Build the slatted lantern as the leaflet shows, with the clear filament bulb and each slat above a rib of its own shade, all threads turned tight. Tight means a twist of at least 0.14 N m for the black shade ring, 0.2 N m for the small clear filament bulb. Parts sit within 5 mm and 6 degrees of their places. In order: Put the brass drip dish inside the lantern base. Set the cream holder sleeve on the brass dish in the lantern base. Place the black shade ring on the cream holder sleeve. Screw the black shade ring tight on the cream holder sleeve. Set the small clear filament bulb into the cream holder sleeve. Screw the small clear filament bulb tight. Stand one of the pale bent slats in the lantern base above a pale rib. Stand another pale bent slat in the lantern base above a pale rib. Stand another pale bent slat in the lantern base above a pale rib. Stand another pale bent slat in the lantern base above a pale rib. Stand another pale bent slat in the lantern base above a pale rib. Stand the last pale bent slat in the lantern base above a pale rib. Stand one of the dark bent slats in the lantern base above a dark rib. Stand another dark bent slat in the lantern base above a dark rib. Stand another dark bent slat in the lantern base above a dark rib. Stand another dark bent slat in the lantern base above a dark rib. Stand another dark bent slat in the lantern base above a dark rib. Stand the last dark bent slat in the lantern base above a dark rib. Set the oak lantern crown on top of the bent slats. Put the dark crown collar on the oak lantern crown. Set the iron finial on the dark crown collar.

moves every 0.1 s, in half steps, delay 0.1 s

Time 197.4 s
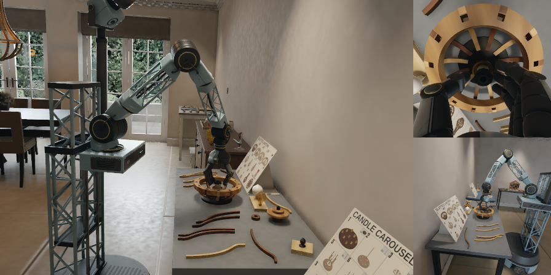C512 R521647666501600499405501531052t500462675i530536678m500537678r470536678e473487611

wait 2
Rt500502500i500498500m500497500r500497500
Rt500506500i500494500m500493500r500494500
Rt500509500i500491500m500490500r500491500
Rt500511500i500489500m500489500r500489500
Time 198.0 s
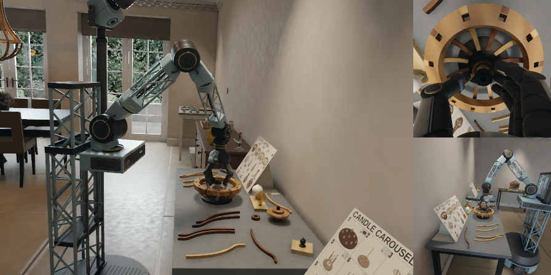C512 R521647666501600500405501530047t500463675i530534678m500534678r470534678e473488611

Rt500511500i500490500m500500499r500490500
Rt500501500i500501500m500497499r500501500
Rt500507497i500500499m500492498r500500499
Rt500515493i500496497m500486496r500496497
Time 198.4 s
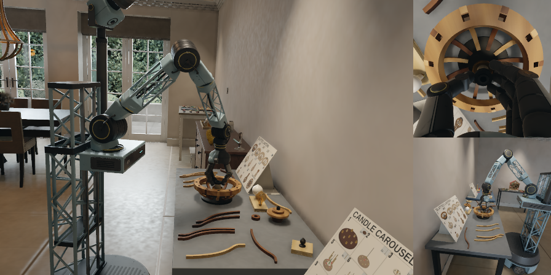C512 R521646666501600500405501530037t500472676i530523678m500532678r470523678e473488611

R500500500500514500500t500517493i500493497m500486496r500493497
R498500498500542500500t500519493i500491498m500482496r500491498
R498498498500570500500
R496498500500590500500m500481496
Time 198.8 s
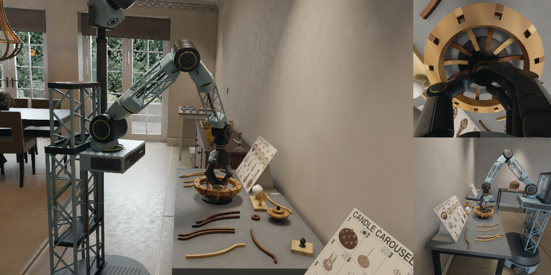C512 R521647666501600500410501543033t500475674i530519675m500531678r470519675e472487613

R496500500500600500500t500518494i500497500m500480495r500497500
R494500500498606500500t500519494m500479495
R496498500498610500500r500498500
R496500502498610500500
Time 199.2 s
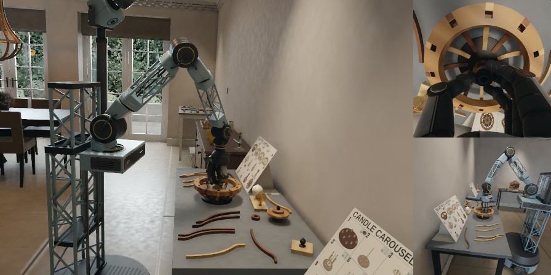C512 R520647666500600500458500591033t500475675i530514675m500531679r470514675e469483623

R496500502500610500500t500519493i500498500m500477494r500498500
R496500504500610500500
R498500504498610500500
R500500504498610500500t500517494i500501500
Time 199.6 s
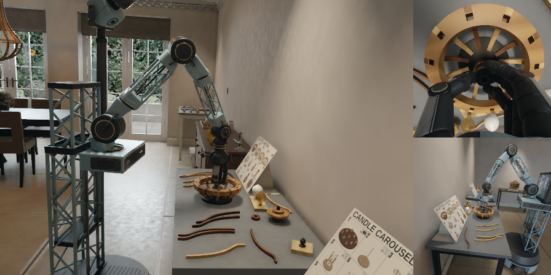C512 R519647666500600500536500593033t500476675i530513675m500532679r470513675e466480634

R500500506498610500500t500516494m500478494r500501500
R502500504498610500500t500516494m500479495
R502500504498610500500i500501501
R504500504498610498500t500515495m500480495r500501500
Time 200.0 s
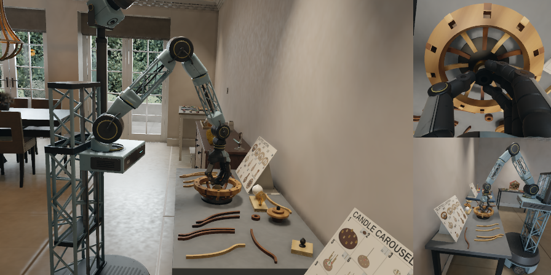C512 R519647667499600500592501540033t500475675i530513675m500532679r470513675e463479645

R504500502500610498500i500501500
R504500502500610500500
R506500500500612500500
R506500500500612500500
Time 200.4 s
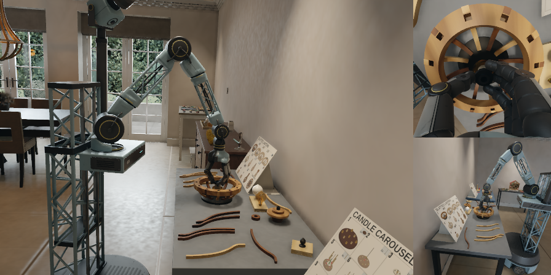C512 R519646668500600500593500462033t500475675i530514675m500531679r470514675e460479656

R506500498500610500500
R506500498500610500500
R506500496498608500500
R504500496498604500500
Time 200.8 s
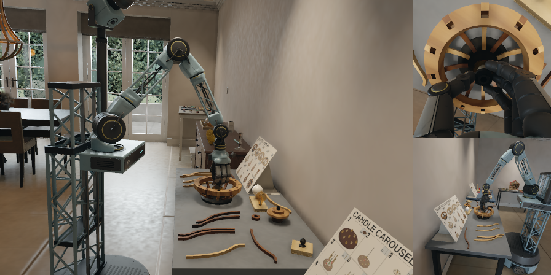C512 R520646668499600501537501407033t500474676i530514675m500531679r470514675e457481667

R504500496500596500500
R504500494500584500500
R502500494500570500500
R502500494498558500500
